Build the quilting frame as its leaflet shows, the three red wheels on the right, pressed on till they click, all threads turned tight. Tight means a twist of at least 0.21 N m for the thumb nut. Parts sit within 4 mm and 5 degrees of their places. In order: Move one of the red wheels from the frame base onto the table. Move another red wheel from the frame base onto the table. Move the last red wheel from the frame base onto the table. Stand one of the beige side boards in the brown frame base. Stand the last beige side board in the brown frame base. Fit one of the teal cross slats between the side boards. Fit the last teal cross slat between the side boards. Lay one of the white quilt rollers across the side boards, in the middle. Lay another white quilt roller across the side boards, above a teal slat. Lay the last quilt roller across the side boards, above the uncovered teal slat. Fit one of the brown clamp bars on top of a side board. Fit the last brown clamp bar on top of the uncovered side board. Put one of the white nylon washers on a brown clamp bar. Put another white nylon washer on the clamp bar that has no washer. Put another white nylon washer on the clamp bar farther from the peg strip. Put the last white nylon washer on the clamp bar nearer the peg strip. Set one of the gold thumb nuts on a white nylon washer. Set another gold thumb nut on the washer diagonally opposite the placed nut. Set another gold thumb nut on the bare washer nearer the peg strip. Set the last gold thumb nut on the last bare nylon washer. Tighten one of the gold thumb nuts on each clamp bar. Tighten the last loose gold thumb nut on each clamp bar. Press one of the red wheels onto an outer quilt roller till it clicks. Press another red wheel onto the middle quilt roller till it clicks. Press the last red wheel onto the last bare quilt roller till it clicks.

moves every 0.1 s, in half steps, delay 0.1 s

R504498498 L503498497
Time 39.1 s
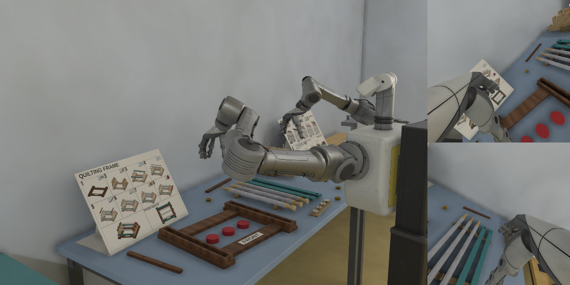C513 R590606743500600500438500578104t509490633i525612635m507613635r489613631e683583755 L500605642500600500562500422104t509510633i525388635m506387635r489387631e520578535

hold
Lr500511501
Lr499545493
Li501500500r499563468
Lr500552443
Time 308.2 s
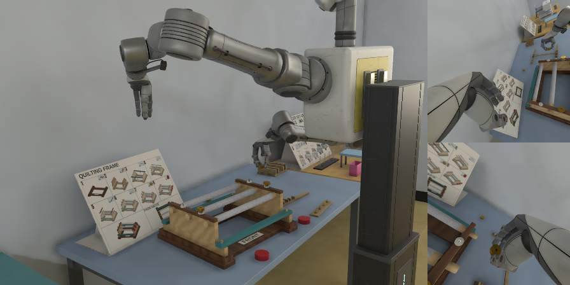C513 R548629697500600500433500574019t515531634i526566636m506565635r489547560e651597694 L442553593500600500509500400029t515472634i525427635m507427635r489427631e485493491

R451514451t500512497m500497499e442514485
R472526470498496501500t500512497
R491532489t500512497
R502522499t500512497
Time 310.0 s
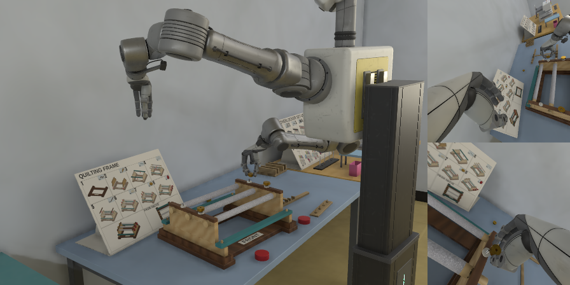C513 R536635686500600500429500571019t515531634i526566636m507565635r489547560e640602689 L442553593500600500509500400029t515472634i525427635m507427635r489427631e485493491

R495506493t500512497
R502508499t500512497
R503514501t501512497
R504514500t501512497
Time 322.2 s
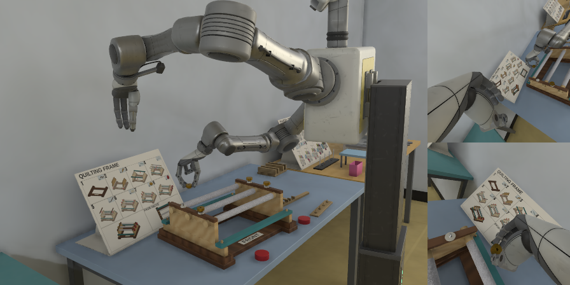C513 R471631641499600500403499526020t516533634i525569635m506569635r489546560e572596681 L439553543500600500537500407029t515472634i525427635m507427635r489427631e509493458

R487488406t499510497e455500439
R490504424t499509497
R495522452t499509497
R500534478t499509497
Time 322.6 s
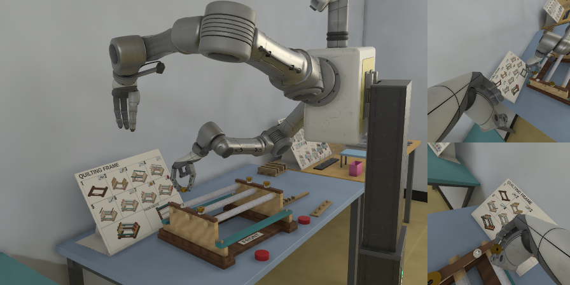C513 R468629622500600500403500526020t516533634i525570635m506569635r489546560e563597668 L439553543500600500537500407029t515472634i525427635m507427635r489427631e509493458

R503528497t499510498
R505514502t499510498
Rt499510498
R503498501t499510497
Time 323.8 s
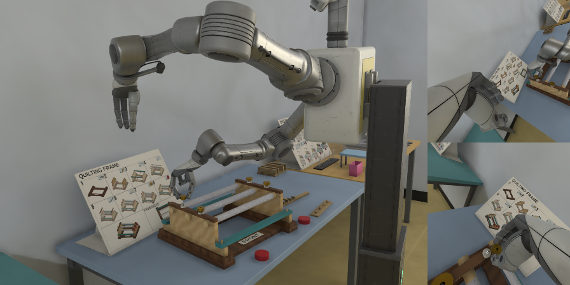C513 R468634619500600500403500525020t516533634i525570635m506569635r489546560e564598665 L439553543500600500537500407029t515472634i525427635m507427635r489427631e509493458

R504498498t498510497
R502502490t498510497
R504506483t498510497
R505508487t498509497
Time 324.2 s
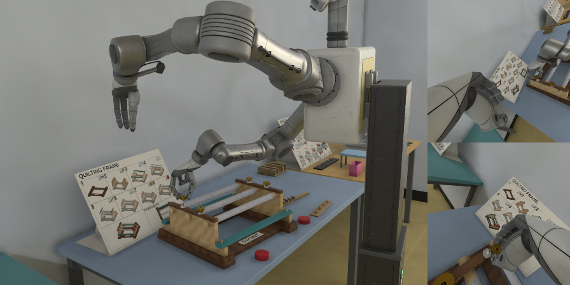C513 R468635618500600500403500525020t516533634i525570635m506569635r489546560e564599665 L439553543500600500537500407029t515472634i525427635m507427635r489427631e509493458

R504506494t498509497
R502510499t498509497
R503514501t498510498
R503512501t498509498
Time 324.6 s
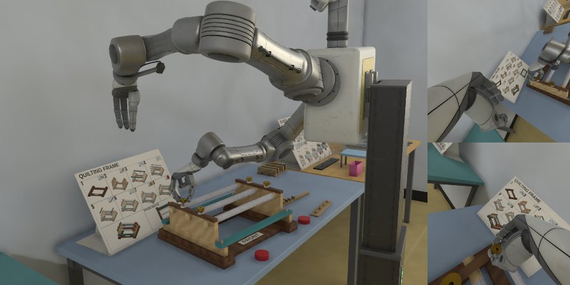C513 R468637616500600500403500525020t516533634i525569635m506569635r489546560e564599663 L439553543500600500537500407029t515472634i525427635m507427635r489427631e509493458

R504504500t498510498
Rt498510497m500496499
Rt498510497
Rt498507498i500496499m500497499
Rt499502500i500499500m500499500
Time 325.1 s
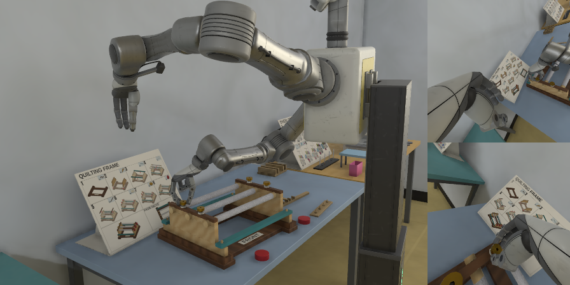C513 R468639616500600500403500525022t516532634i526571635m506570635r489546560e564600663 L439553543500600500537500407029t515472634i525427635m507427635r489427631e509493458

Rt500499500i500501500m500500499
R503498501m500501500
Rt500499500i500501500
Rt500499500m500501500
Rt500497500i500503500m500503500
Rm500504500
Rt499497500m500502500r500499502
Rr500499506
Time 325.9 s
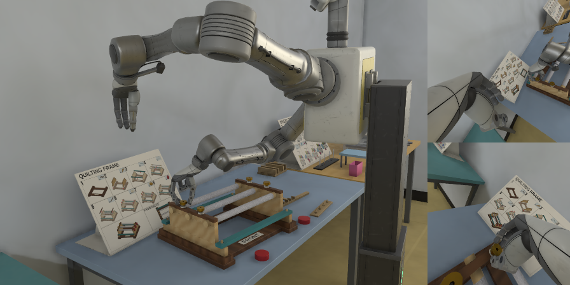C513 R468639616500600500403500525029t515529634i526574635m506574635r489546560e564600663 L439553543500600500537500407029t515472634i525427635m507427635r489427631e509493458

Rt500498500r500497507 Lt499504501i500495501m500498500r500501499
Rr500498507 Lt497515503i500483503m500488502r500513492
Rr500499505 Lt495528501i501469501m500474502r500527474
Lt495532498i500469498m500467500r500528452
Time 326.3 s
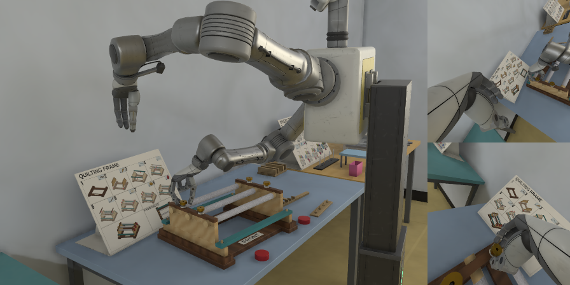C513 R468639616500600500403500525031t515527634i526574635m506574635r489543569e564600663 L439553543500600500537500407049t513482636i525415638m507419637r488436626e509493458

Rm500501500 Lt497523496m500474498r502515455
Rr500500501 Li500491498m500486498
Lr500499488
Lt500501500r500499495
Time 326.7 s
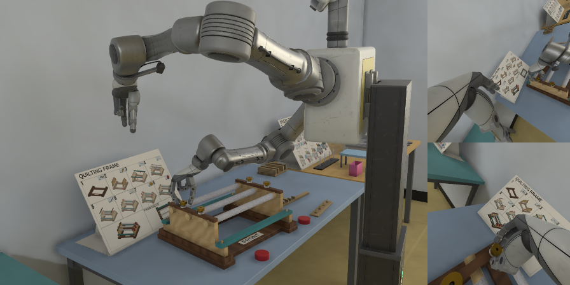C513 R468639616500600500403500525032t515527634i526574635m506575635r489543571e564600663 L439553543500600500537500407104t509509633i526388635m507388636r490458576e509493458

R503494501t500499500i500502500m500501500 Lt500497501i500502501m500501500
R503482501 Lt501493501i500506501m500505500
R505466502500498500500 Lt502490501i500509501m500508500
R509448507500490500500e488480524 Lt502490500i500510500m500510500
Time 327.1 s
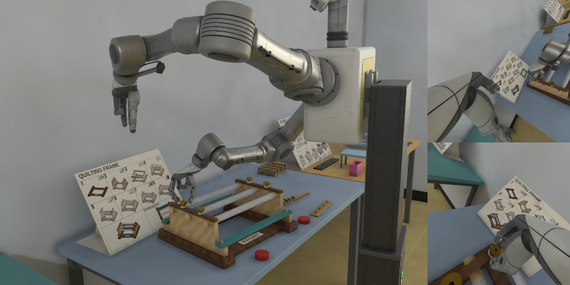C513 R468637616500600500403500525034t515526634i526576635m506576635r489543571e564599663 L439553543500600500537500407096t510504634i526393636m507391636r490457572e509493458

R517436515500480500500e492474544 Lt502491500i500509500m500510500
R532442534500472500500 Lt502491500i500509500m500511500
R546456553499466498500 Lt502490500i500509500m500511500
R554470567499464498500 Lt502490500i500509500m500511500
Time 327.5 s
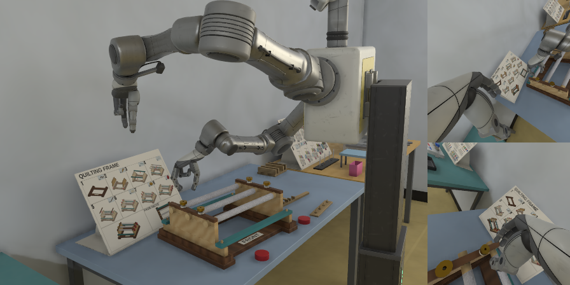C513 R472625621499600500401499510034t515526634i526576635m506576635r489543571e564596672 L439553543500600500537500407071t512492634i526405636m507405636r490457572e509493458

R555482570499466498500 Lt502490500i500509500m500510500
R553494569499468498500 Lt502491500i500509500m500510500
R547498565499470498500 Lt501491500i500510499m500511500
R535500553497476499500e539470562 Lt501497500i500506499m500506500
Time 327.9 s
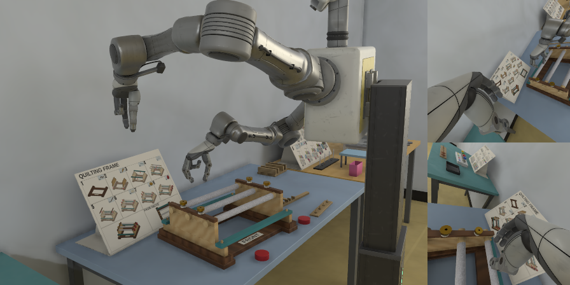C513 R483622635500600500401500486034t515526634i526576635m506576635r489543571e575592690 L440553543500600500537500407046t514480634i526417636m507418636r490457572e509493458

R524500538498482501500 Lt500498500i500506500m500504500
R514500518 Lt500501500i500500501
R507500506 Lt500496499i500502500m500503499r500500499
Lt500499500m500501500
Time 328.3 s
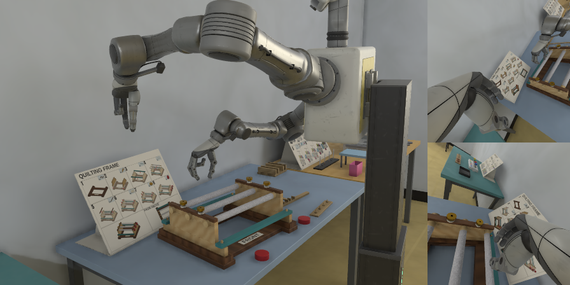C513 R487623641499600500403499476034t515526634i526576635m506576635r489543571e582588699 L439553543500600500537500407038t514477634i526422636m507424636r490457572e509493458

R503498501 Lt500499500i500503500m500501500
Lt500495499i500504499m500502499r500500499
Lt500499500i500501500m500499500r500500501
R503498503 L506496504i500499500r500500501
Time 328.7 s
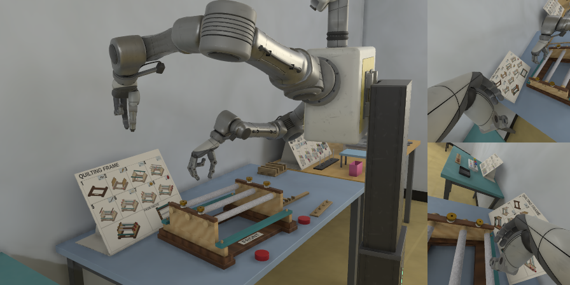C513 R487623641500600500403500476034t515526634i526576635m506576635r489543571e582588699 L439553543500600500537500407031t515473633i526427635m507426635r490457571e509493458

L506496504t500501501
hold
hold
hold
B499501500
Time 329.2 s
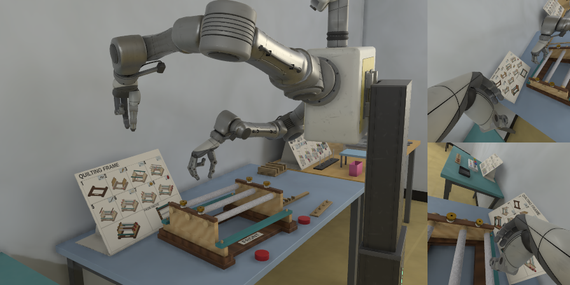C513 R487623642500600500403500476034t515526634i526576635m506576635r489543571e582588699 L440553544500600500537500407034t515474634i526425635m507424635r490457572e509493458

B494508500
B485519498
B478529496
R505496487502500499500 B475533496
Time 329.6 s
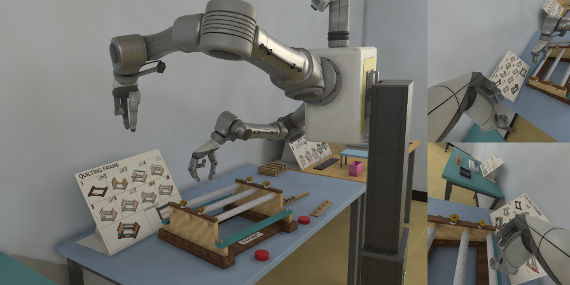C513 R488623637500600499403499476034t515526634i526576635m506576635r489543571e583588695 L440553540500600499537499407034t515474634i526425635m507424635r490457572e510493453

R504496490 B479528497
B488516498
hold
hold
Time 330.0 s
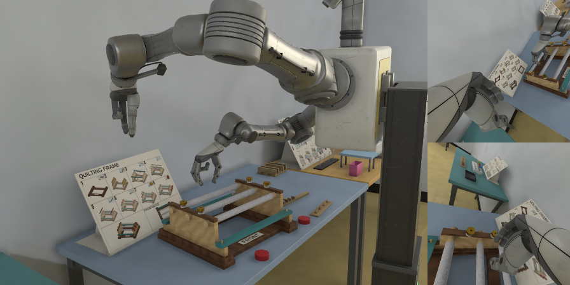C513 R491622622500600501403500477034t515526634i526576635m506576635r489543571e586588682 L443553524500600501536501407034t515474634i526425635m507424635r490457572e510493441

hold
hold
hold
hold
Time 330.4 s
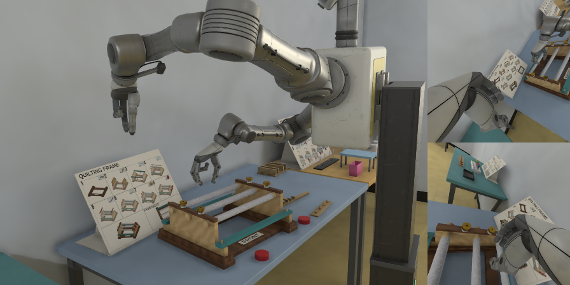C513 R490623627500600499403500477034t515526634i526576635m506576635r489543571e587588682 L442552530500600499536499407034t515474634i526425635m507424635r490457572e510493441

hold
hold
hold
hold
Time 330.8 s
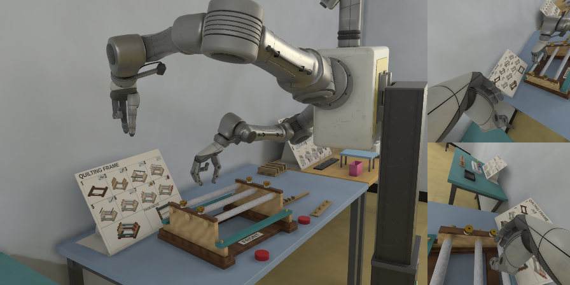C513 R490623625500600500403500477034t515526634i526576635m506576635r489543571e586588682 L442553527500600500536500407034t515474634i526425635m507424635r490457572e510493441

R512494514500496500500 L505512511500498500500
R522490528500490500500 L504530520500494500500
R534488551500478500500 L505554543500488500500
R541486567500468500500 L505568563501484502500
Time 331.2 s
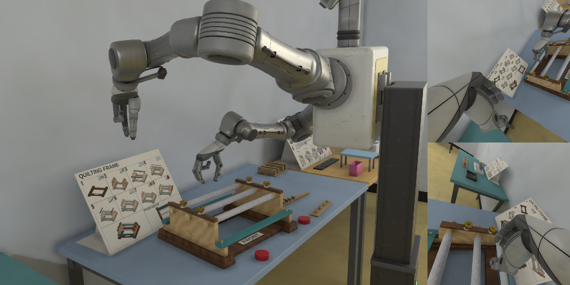C513 R493622629500600500404500472034t515526634i526576635m506576635r489543571e589586685 L442557531500600500539499408034t515474634i526425635m507424635r490457572e508494442

R546484580498464501500 L507576579501482502500
R551484581498462501500 L509576585501482502500
R553482580500460500500 L513574588501482502500
R554482577500460500500 L515572587501480502500
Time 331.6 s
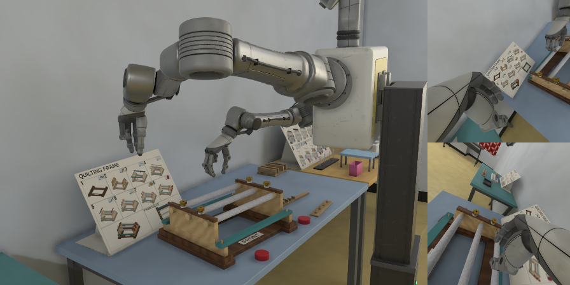C513 R501620643500600500413500451034t515526634i526576635m506576635r489543571e600573698 L442571545501600499549499413034t515474634i526425635m507424635r490457572e498501448

R556482577497460499500 L517568588501480502500
R558486578497462499500 L519568592501482502500
R558488578499462498500 L521564593501482502500e442580574
R559492575499460498500 L524562594501480502500e448580582
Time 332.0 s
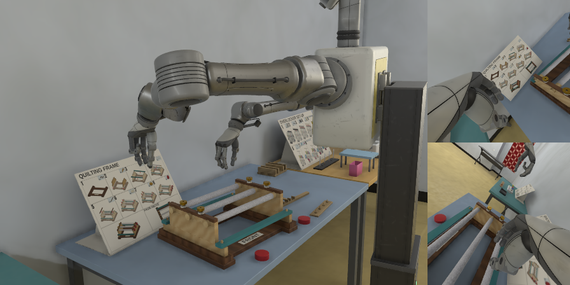C513 R513617661499600500433500426034t515526634i526576635m506576635r489543571e610557708 L445588566501600499561499421034t515474634i526425635m507424635r490457572e485515460

R561496574499460498500 L527560595501480502500e454582586
R562502572499460498500 L530560594501482502500e460582592
R564518566499460498500 L534560592501482502500
R559532560499460498500 L536558591501480502500
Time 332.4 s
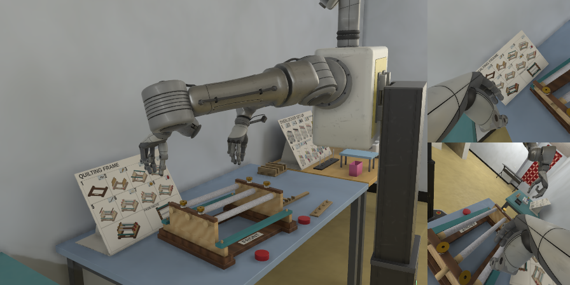C513 R526617676499600500456500410034t515526634i526576635m506576635r489543571e618547712 L450600585501600499571499430034t515474634i526425635m507424635r490457572e475531477

R549552545499462498500 L540558592501480502500
R533564527499464498500 L543560588501482502500
R518562512501474497500 L546562585501482502500e503574605
R508548503 L547566578501480502500e510570602
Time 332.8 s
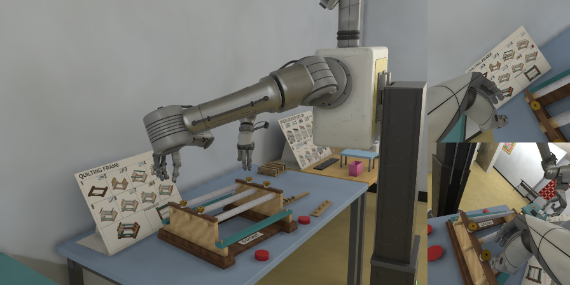C513 R534628685499600499481499402034t515526634i526576635m506576635r489543571e619550711 L458613604501600500580499440034t515474634i526425635m507424635r490457572e472548497

R504526498502496499500 L547572565501482502500e519570592
L543574551501484502500e526568578
L529566529501490502500
L514552507
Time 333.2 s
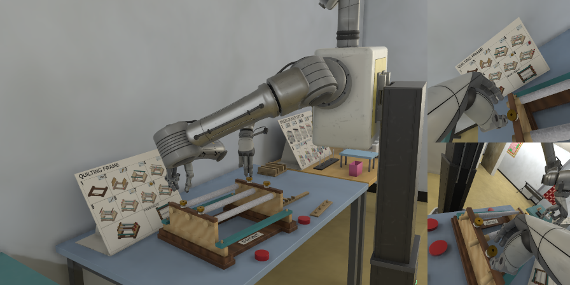C513 R535633685500600499484499401034t515526634i526576635m506576635r489543571e617554710 L467628618501600500587499451034t515474634i526425635m507424635r490457572e475562516

R500498496 L503530497
hold
hold
hold
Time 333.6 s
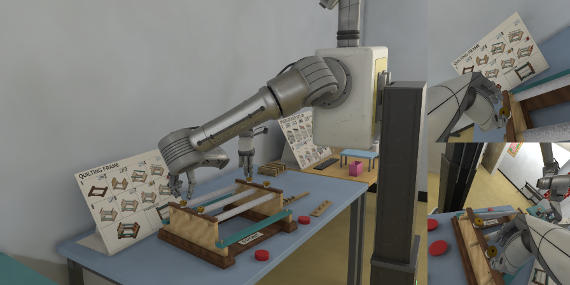C513 R535633685500600500484500401034t515526634i526576635m506576635r489543571e617554710 L468633618500600500587500451034t515474634i526425635m507424635r490457572e478567518

hold
hold
R500498496 L500498494
R499496492 L497498493
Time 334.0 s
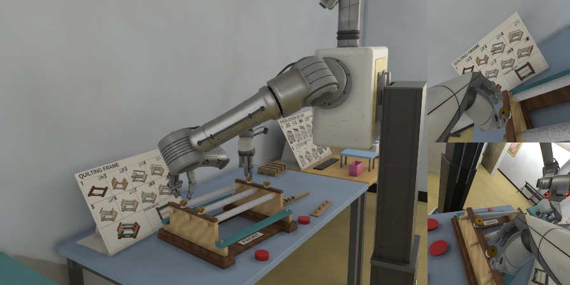C513 R535633685500600500484500401034t515526634i526576635m506576635r489543571e617554710 L468633618500600500587500451034t515474634i526425635m507424635r490457572e478567518

L497498493
hold
hold
hold
R501510497 L503510497
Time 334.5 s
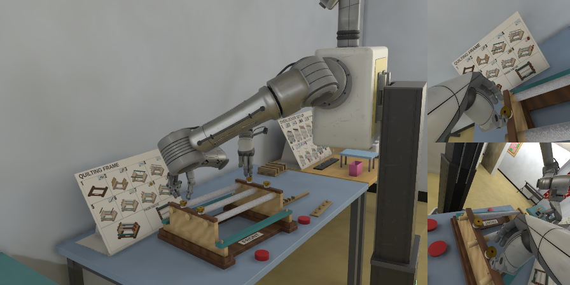C513 R534633685500600500484500401034t515526634i526576635m506576635r489543571e617554710 L467633617500600500587500451034t515474634i526425635m507424635r490457572e478567517

R502522495 L502522495
R502528495 L502528495
R502526495 L503524497
R502516495 L503516497
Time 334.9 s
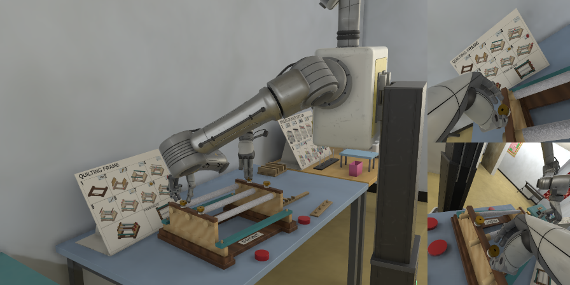C513 R535637685500600500484500401034t515526634i526576635m506576635r489543571e617556709 L467637617500600500587500451034t515474634i526425635m507424635r490457572e479569517

hold
hold
hold
Le507512501
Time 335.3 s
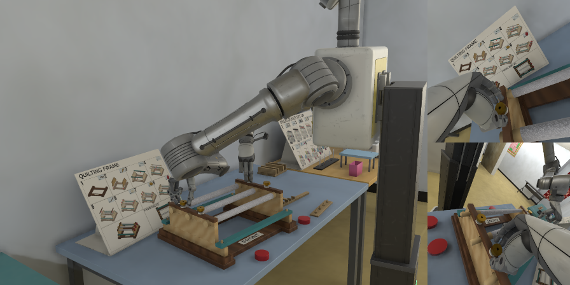C513 R535639684500600500484500401034t515526634i526576635m506576635r489543571e616558709 L468639617500600500587500451034t515474634i526425635m507424635r490457572e479571517

Le526544496
Le546572492
Le558582493
Le565580499
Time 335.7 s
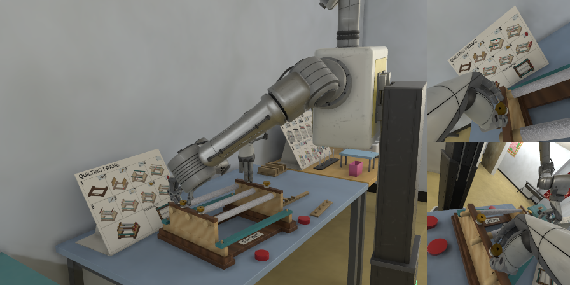C513 R535640684500600500484500401034t515526634i526576635m506576635r489543571e616558709 L467639617500600500587500451034t515474634i526425635m507424635r490457572e484579515

Le570578506
Le573574513
Le556552514
L501500497
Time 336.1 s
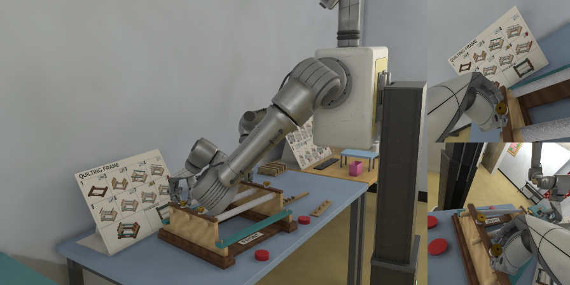C513 R535639684500600500484500401034t515526634i526576635m506576635r489543571e616558709 L468639617501600500587499451034t515474634i526425635m507424635r490457572e498595516

hold
hold
hold
R501498497500478500500t500501500m500499500 L501498497500484500500t500499500i500501500m500502500
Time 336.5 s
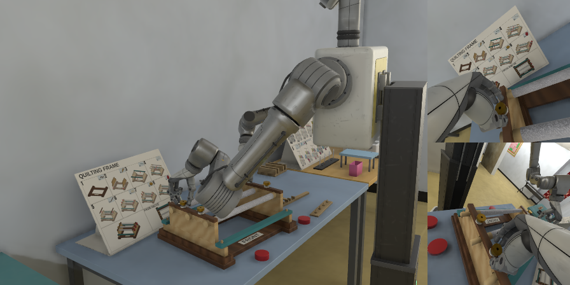C513 R535639684500600500484500401034t515526634i526576635m506576635r489543571e616558709 L467639617500600500587500451034t515474634i526425635m507424635r490457572e502597516

R501498497500452500500t500502500 L501498497500468500500
R499498498500426500500t500506499i499498500m500498500r500500499 L501498497500452500500
R498498496500408500500t500501500i500498500r500501500e414502486 L501498497500444500500
R498496496502398499500t500503500i500499500r500500499 L502500499498448501500
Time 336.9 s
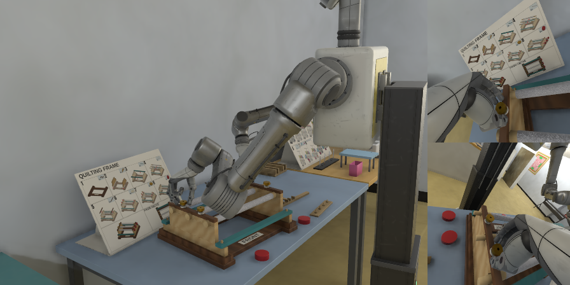C513 R535640684499600499523500403029t515530634i525575635m506574635r489543571e609559707 L467639617501600500597500475031t515473634i526426635m507426635r490457572e505600521

R500496496502396499500t500497500r500500501 L501498497498460501500
R500496496502396499500 L503496497499478503500
R500498496502396499500e433494480
R500496496502396499500e436474487
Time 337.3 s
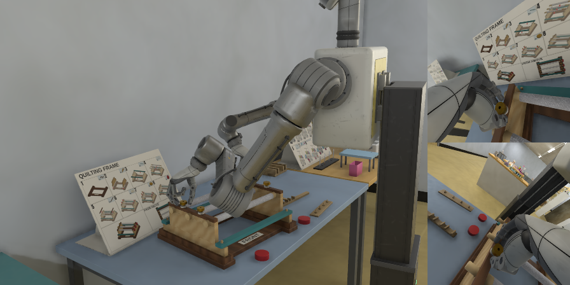C513 R535640684499600499582500443031t515527634i526575635m506574635r489543572e594559704 L468639617500600500600500498031t515473634i526426635m507426635r490457572e510603530

R500496496502400499500e439458493 L501498497500500500500
R500496496502416499500e451458497
R501496497502436499500
R502498499502464499500
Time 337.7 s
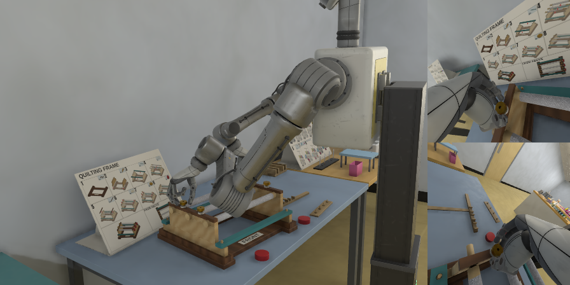C513 R534639684499600499600501505031t515527634i526575635m506574635r489544572e584552703 L468639617500600500600500498031t515473634i526426635m507426635r490457572e511603530

R501498497502486499500
hold
hold
Rm500499500 L499498498t500498500i500502500m500502500
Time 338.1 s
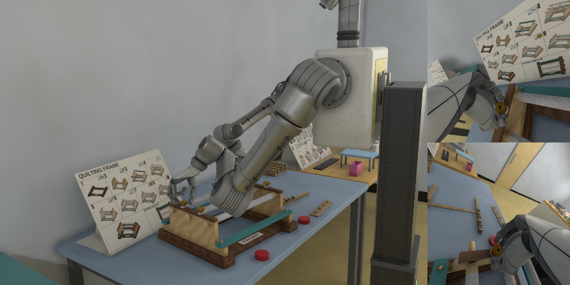C513 R534639684500600500599500516031t515527634i526575635m506574635r489544572e582551703 L468639617500600500600500498031t515473634i526426635m507426635r490457572e511603530

R503498497500502500500t501504500i500496500m500496500 Lt501495500i500505500m500505500
Rm500496500 Lt501495500i500505500m500505500
Rm500496500 Lt500498500i500505500m500505500
Rt500503500i500496500m500496500 Lt500500499i500505500m500505500
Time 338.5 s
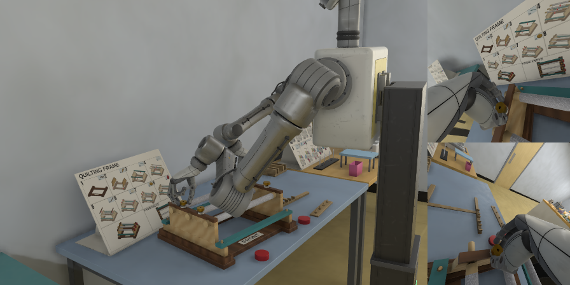C513 R535639684500600500599500515025t515530634i526571635m506570635r489544572e582551703 L468639617500600500600500498024t515470635i526431635m507431635r490457572e510603530

R499496498500502500500t500498500m500495500 L501500497500502500500i500505500m500501500
Ri500496500m501500500 L501500497t501494499i500501499m500501499r500500499
R501498497500502500500t500501500i500501500m500499499 L501498497500502500500t501489498i499502499m500503498r500500497
R501498497502504499500t500506499i499499499m500497498r500500499 L501498497500504500500t501487497i499503498m500504498
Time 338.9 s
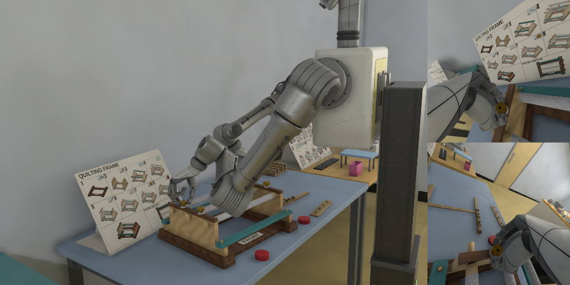C513 R535639684500600499599500514024t515529634i526568635m507569636r489544572e582551703 L467639617500600500600500497022t515470634i526432636m507432635r490457571e510603530

R501498497502508499500t501510498i499497499m500494498r500500497 L501498497502508499500t501489497i499505498m500505498r500500497
R499498498500526500500t500508499m500495499 L499498498502526499500t501489498r500500497e480488474
R501498497500548500500t500505499i500498500m500496499r500500497 L499498498500548500500t501490498i499505499r500500497
R501496497501576502500t500506498i500497499m500495498r500500497 L498498496500576500500t501489497r500500497
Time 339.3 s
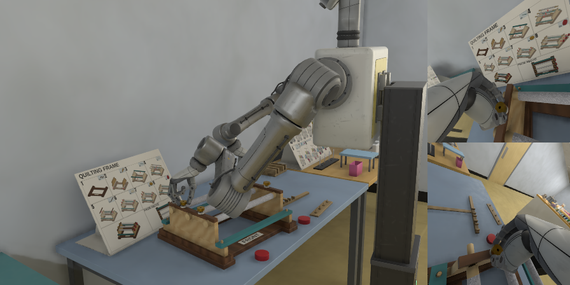C513 R535639684500600500600500506021t515531634i525568635m507568635r489544569e582551703 L468639617500600500599500489020t515469634i526432635m507433635r490457567e509602527

R501498497500596500500t500507498r500500497 L501498497502596499500t501488497r500500497e437456416
R499498498500606500500t500509498i499496499m500495498r500500497e536502513 L501498497502606499500t501488497r500499497
R499496498500606500500t500510498i499496499m499494498r500501497 L501498497502606499500t501488497r500499497
R502496499498606501500t500509498r500501497 L501496497503606497500t501488497
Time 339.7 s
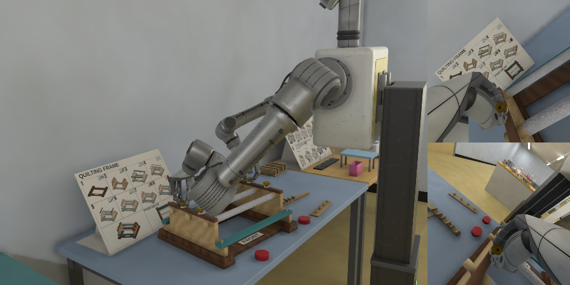C513 R535639684500600501578500438021t516532634i526569635m507568635r489544565e588552705 L468639617499600498567499426020t515469634i525432635m507433635r490456563e497594512

R503498501499606503500t500509498i499495499r500501497 L501496497503606497500t501488497r500499498
R502498499499602503500t500509498r500501497e578492520 L501498497503604497500t501488497
R502496499499600503500t500509498 L498498496501600497500t501488497i500505498r499498499
R500496500499596503500t500509498m500495498r500501499 L497498497501594497500t500488497
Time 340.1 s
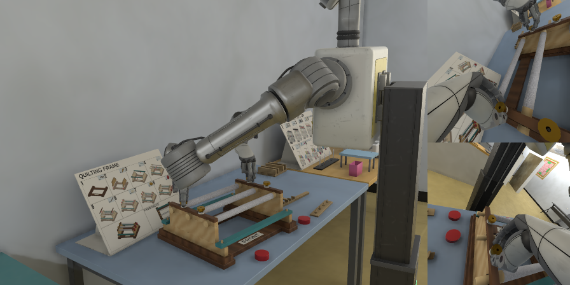C513 R535639684501600501516501401020t516532634i526569635m506567635r489545561e603551709 L468640617499600499498499400020t515469634i525432635m507433635r489455561e481573507

R500498500499594503500t500509498r500501499 L497498497501592497500t500488497
R500498500501594502500t500509498e571478509 L500496500501594497500t500489498i499506499
R501498502501594502500t500509497 L503496501501594497500t500489498
R501498502501592502500t500508497 L503496501501592497500t500489497
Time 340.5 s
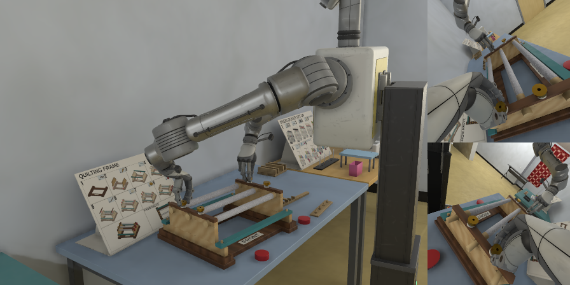C513 R535639684502600501450501414020t516532634i526569635m506567635r489546560e619548712 L467640616499600500436499423020t515468634i526432635m507432635r489453560e474559519

R501498497502586504500t499508498i499494498e570522491 L502496499499588498500t500489497
R500498494500582504500t499508498e585574471 L502498499497586499500t500489497
R501498493500586504500t499508498e590614450 L503498501498590501500t500490497
R502498495502596504500t499510498m500497499 L504496500498598501500t500490497
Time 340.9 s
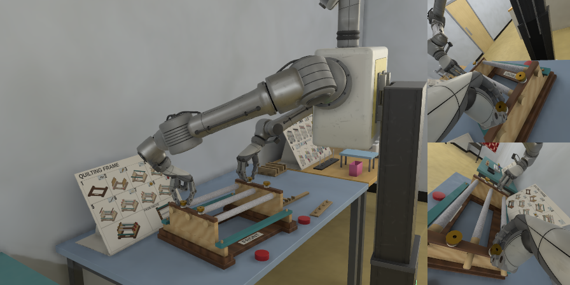C513 R534639684502600499409502458020t515531634i526568635m506566635r489546560e634551710 L467639617500600501403500475020t516468634i526432636m507432635r489453560e476559538

R502498495503606503500t499510498 L504498498498604501500t500490497
R500498496503608503500t499510498 L501498497498608501500t500490497
R500498496503608503500t499509498 L503498497498608501500t500490497
R498498496504608500500t499509498 L503496497499608503500t500490498e538490571
